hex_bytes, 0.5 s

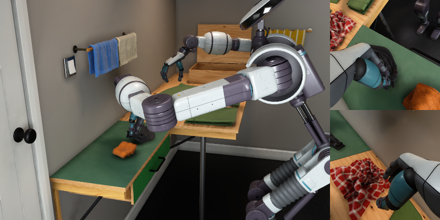R 42 510 2198, 1 100 0, -99 1 -16, 60, tips 21 17 153, 30 98 154, 6 98 154. L -167 652 1664, -25 93 -28, -60 -38 -71, 0, tips 22 -47 154, 31 -64 155, 4 -59 154. Base. Camera 1491, -1 31 95, 100 2 0

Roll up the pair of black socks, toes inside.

8008008008008008007E88008008008008008008008008008097D47AD718808804FF0800800800800800800800800800800800800
